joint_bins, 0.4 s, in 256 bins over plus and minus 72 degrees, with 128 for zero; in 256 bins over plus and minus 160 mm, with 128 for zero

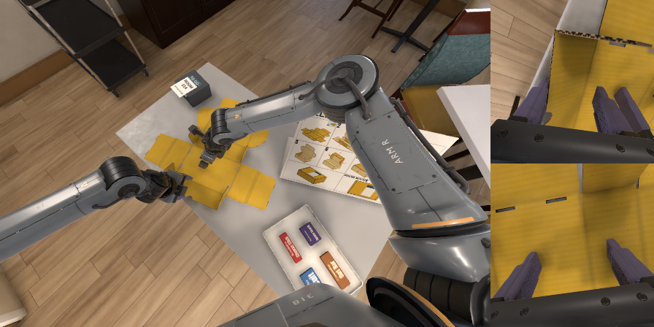R joints 92 10 -124 84 -37 -6 -62, 551 17 819, 26 27 -93, 73 -68 1, 93. L joints 84 41 -106 112 -59 -18 23, 449 134 840, 19 -18 -97, 70 -66 26, 61. Torso joints 480. Base. Head -20 69. Camera 213 -19 1507, 34 -13 -93, -35 -94 0

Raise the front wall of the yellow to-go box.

128 128 128 128 128 128 128 255 135 109 130 108 108 148 135 163 129 128 128 128 128 128
